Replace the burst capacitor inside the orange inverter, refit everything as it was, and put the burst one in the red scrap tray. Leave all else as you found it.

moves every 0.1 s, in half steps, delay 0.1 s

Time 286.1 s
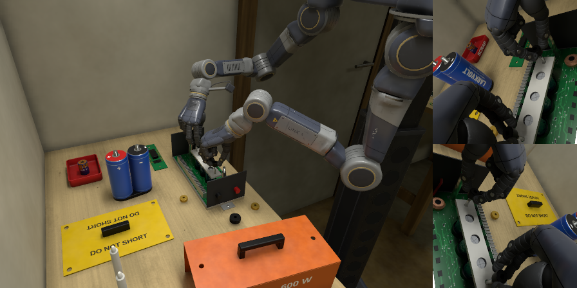C531 R486624465500600500468500405009t515533624i525557626m506558625r490543556l478542551e548582542 L502623433500600500595500469010t515466624i524442626m506441625r490457556l478458551e593603401

R502506500 L502504500
R502514500 L502508500
R502514500 L502510500
R502506498 L502510500
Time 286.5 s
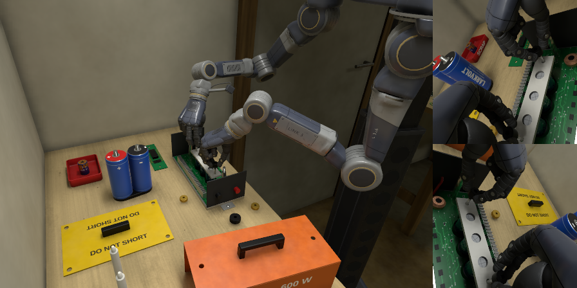C531 R486626466500600500468500405009t515533624i524558626m506558625r490543556l478542551e549583541 L502624433500600500595500469010t515467624i524442626m506441625r490457556l478458551e594604401

R502502498 L502508498
R504502500m501496499 L502506498
hold
R502500502 L504502498
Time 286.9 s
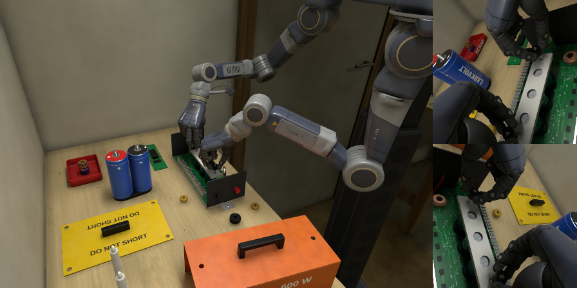C531 R486627465500600500468500405009t515533624i524558626m506558625r490543556l478542551e549583541 L502626433500600500595500469010t515467624i524442626m506442625r490457556l478458551e594604400

R500502502 L504502500
R500504500 L504502502
R502508500 L502502502
R502512500 L500502500
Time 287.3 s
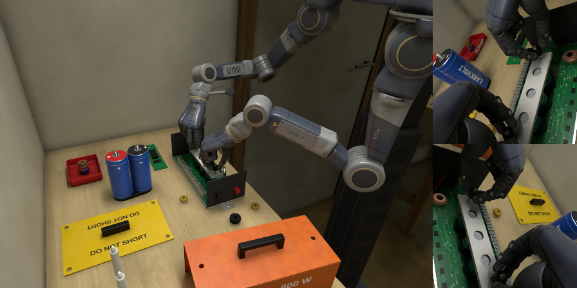C531 R486627466500600500468500405010t515533624i524558626m507558626r490543556l478542551e550584541 L502627433500600500595500469010t515467624i524442626m506441625r490457556l478458551e595604400

R502514500 L500508500
R504514498 L502514498
R502508500 L502516498
R502502500 L502514498
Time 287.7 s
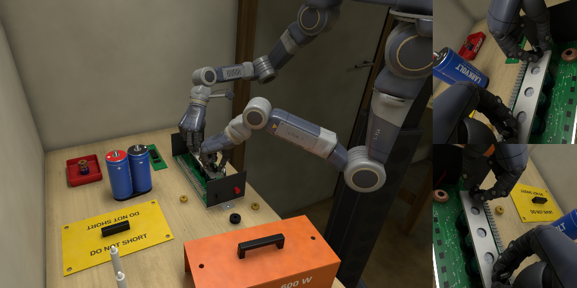C531 R486631466500600500468500405010t515533624i524558626m507558626r490543556l478542551e551585540 L502629433500600500595500469010t515467624i524442626m506442625r490457556l478458551e596604400

Li498507498
L502502500
hold
Rt501512497
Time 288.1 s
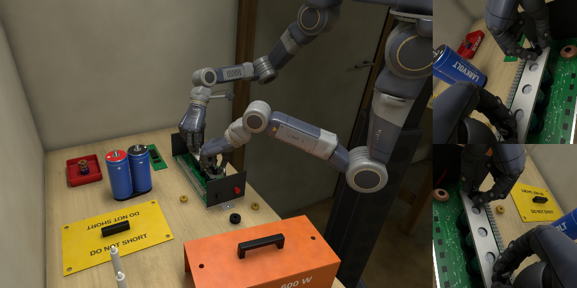C531 R486631466500600500468500405010t515533624i524558626m507558626r490543556l478542551e551585540 L502631433500600500595500469010t515467624i524443626m506442625r490457556l478458551e596604400

Rt500509498i499493498m499497499 Lt501491497i499505498m500504498
Rt500503499i500498499m500499499 Lt500497499i500502499m500501499
Rt500499500i500501500m500501500 Lt500501500i500499500m500499500
Rt501498500i499503500m501502500 Lt500502500i500498500m500498500
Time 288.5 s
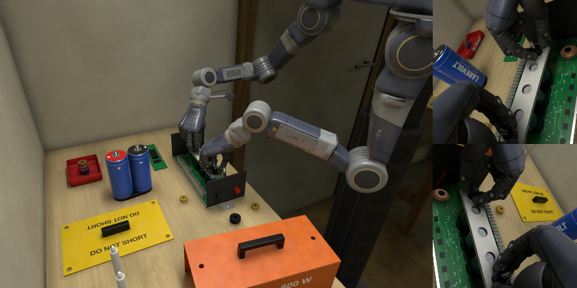C531 R486631466500600500468500405012t515532625i524558626m507559626r490543556l478542551e551585540 L502631433500600500595500469012t515468624i524442626m506441625r490457556l478458551e596604399

Rt501497500i499504500m500503500 Lt500503500i500496500m500497500
Rt500496500i500505500m500504500 Lt500504500i500495500m500495500
Rt500491500i500513500m500511500r500498503l501498502 Lt500512500i500485500m500488500r500502504l501502503
Rt500494500i500514499m500509500r500497504l500499503 Lt500514499i500484499r500501503l501503504
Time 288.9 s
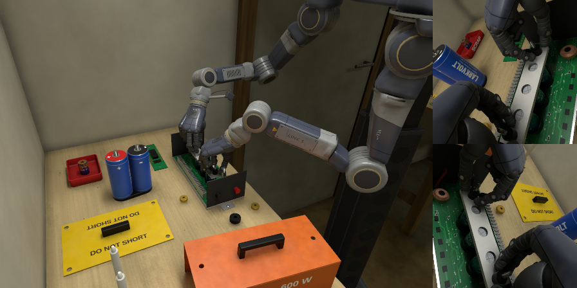C531 R486631466500600500468500405019t515528625i523562626m507563626r490543556l478542551e551585540 L502631434500600500595500469019t515471624i524438625m506437625r490457556l478458551e596604400

Ri500512499r500498507l501498505 Lt500510500i499485499r500502507l500501503
Ri500504500l500499503 Lt500501500i499493499r500500504l500501502
R502496498i500497501r500500504 L502494500i500502500r500500504l500500502
R502478498l500500502e493488507 L502476500t500497500i500505501r500500502
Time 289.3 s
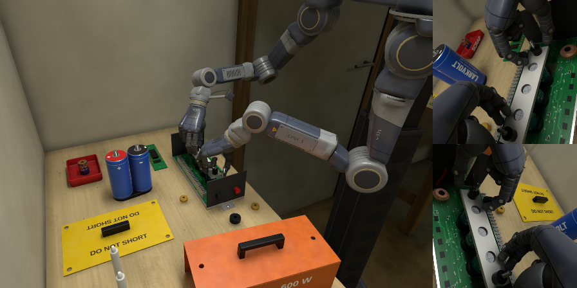C531 R486631466500600500468500405034t515523625i523575625m507570626r490540563l478540556e551585540 L502631433500600500595500469042t515482624i523422624m506428625r490459563l478460555e596604399

R502454500i500496500r500500502e485480513 L502454498r500500502l500500502
R498430502500502500500 L506430495500496500500r500500502
R488420505500508500500l501500502 L517420492500490500500i500501500l500500502
R455440512500526500500 L547438482500466500500r500501501
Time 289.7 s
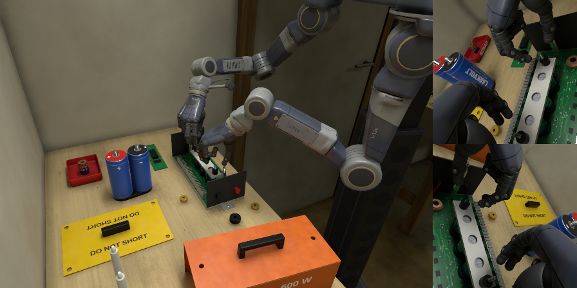C531 R484617466500600500465500406032t515523625i523570626m507570626r490540566l478539558e546580543 L503617433499600500596501472038t515480624i523427625m506427625r490459565l478460558e592603401

R422470523500546500500 L575464465500440498500
R404492529500556500500e471484491 L590482456500428498500l501500501
R400502531500556502500e467484487 L594494455500424500500
R400512531500556502500e466488479 L594504455500424500500
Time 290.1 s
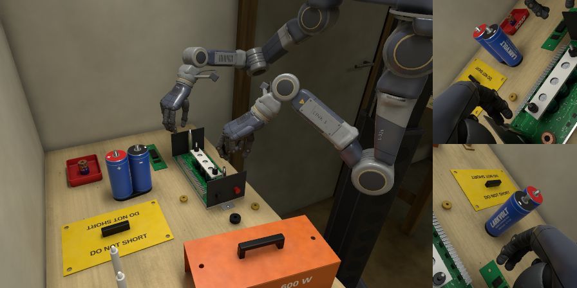C531 R465614472500600500433500426032t515523625i523570626m507570626r490540566l479539559e540576541 L521612424500600500598500522038t515480624i523427625m506427625r490460566l479460559e603603395

R404524531500556502500e467492473 L591516458500426498500l500501501
R422550523500546502500 L577546463500438498500
R443576517500532502500 L558574473498454498500
R473590509500518502500 L533586485498474498500
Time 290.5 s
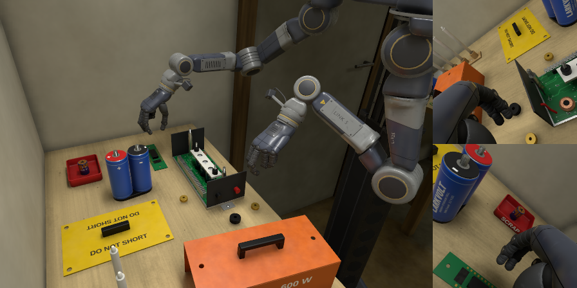C531 R447624478501600499412500453032t515523625i523570626m507570626r490540566l479539559e534576534 L537621417500600500577500564038t515480624i523427625m506427625r490460566l478461560e612601385

R492586505 L514584495500492500500
R502566502 L506566497
R504542500 L504542500
R504520500 L502520500
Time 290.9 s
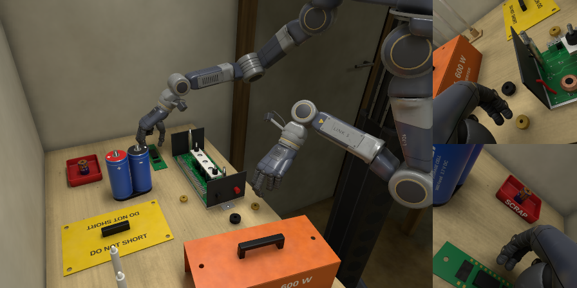C531 R446639478500600499411500455032t515523625i523570626m507570626r490540566l479539559e536580530 L539635416500600500575500566038t515480624i523427625m506427625r490460566l478461560e617600382

R502506500
hold
L502498500
R502500500
R502512500
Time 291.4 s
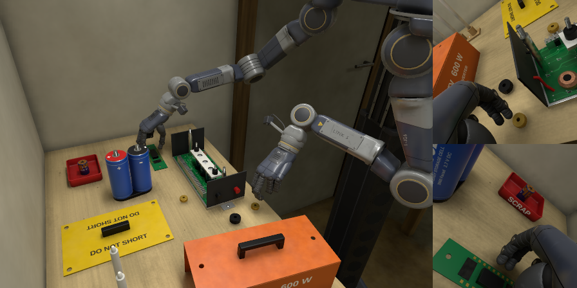C531 R446640478500600500411500455032t515523625i523570626m507570626r490540566l479539559e536581530 L539636416500600500575500566038t515480624i523427625m506427625r490460566l478461560e617600382

R502524498502502500500e495498494
R502526498
R502520500
R502510500
